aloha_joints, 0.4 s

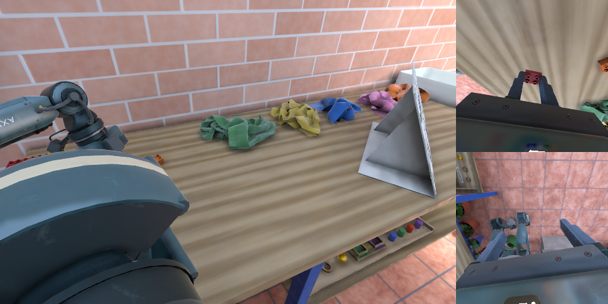R joints 130 68 -93 116 -61 113 -127, 330 -301 278, 0 0 -100, 0 -100 0, 110. L joints 90 144 -88 116 -69 86 106, 120 532 93, 24 -25 -94, 72 69 0, 30. Torso joints 301. Base. Head 54 34. Camera 81 71 447, 49 67 -57, 81 -59 0
[1.563, 2.509, -1.531, 2.033, -1.208, 1.497, 1.853, 0.28, 2.266, 1.192, -1.632, 2.024, -1.056, 1.969, -2.210, 1.00, 0.301, 0.000, 0.000, 0.000, 0.940, 0.601]

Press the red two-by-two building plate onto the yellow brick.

[1.540, 2.498, -1.480, 1.698, -1.195, 1.556, 1.788, 0.01, 2.264, 1.194, -1.633, 2.028, -1.059, 1.966, -2.210, 1.00, 0.302, 0.000, 0.000, 0.000, 0.939, 0.601]
